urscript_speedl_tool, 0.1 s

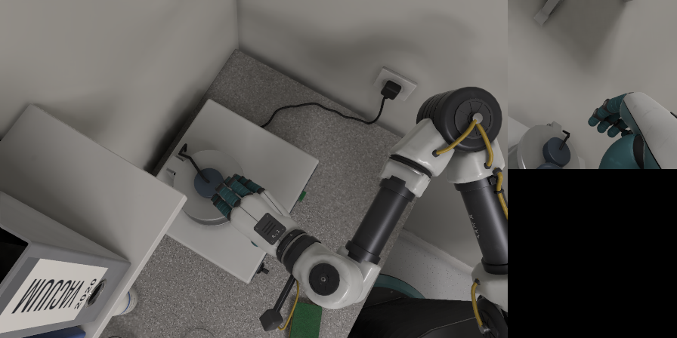R -23 777 131, -30 87 40, -70 -49 53, 64, tips 14 8 125, 21 87 126, 4 86 125, -12 87 122, -28 89 109. Camera 1121, 1 97 26, 100 -1 0

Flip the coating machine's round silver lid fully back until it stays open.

speedl(in_tool([-0.005, -0.056, 0.150, -0.41, -0.05, 0.45]), a=5)
rq_move(84)
set_thumb([0.000, 0.000, 0.000])
set_index([0.000, 0.000, 0.000])
set_middle([0.000, 0.000, 0.000])
set_ring([0.000, 0.000, 0.000])
set_little([0.000, 0.000, 0.000])
